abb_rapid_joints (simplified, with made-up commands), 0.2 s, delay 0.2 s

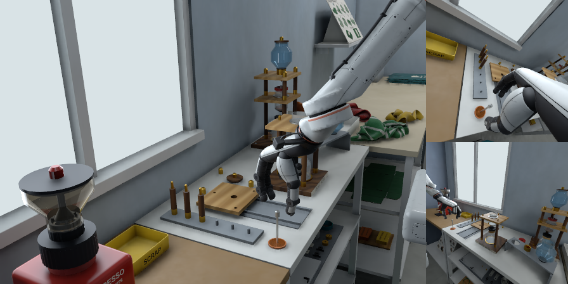R joints -46 9 128 -68 55 101, 466 238 131, 1 0 -100, 86 -52 1, 70, tips 22 20 177, 34 112 178, 9 112 178, -14 57 94, -30 55 85. Torso joints 531. Base. Camera 121 1099 593, 50 -81 -31, -86 -51 -5
MoveAbsJ [-45.9,8.8,128.2,-67.9,55.5,101.1], v10, fine, tool0;
g_MoveTo 70.4;
Set_thumb [21.7,20.4,176.9];
Set_index [34.1,112.0,178.0];
Set_middle [9.3,112.2,178.0];
Set_ring [-13.9,57.2,93.8];
Set_little [-30.3,55.5,84.8];
Set_torso [531.1];
Set_base [0.0,0.0,0.0];

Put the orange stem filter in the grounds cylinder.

MoveAbsJ [-45.8,8.9,128.3,-68.1,55.2,101.4], v10, fine, tool0;
g_MoveTo 61.3;
Set_thumb [21.7,25.4,176.9];
Set_index [34.1,107.0,178.0];
Set_middle [9.3,107.2,178.0];
Set_ring [-13.9,57.2,94.0];
Set_little [-29.9,55.5,84.9];
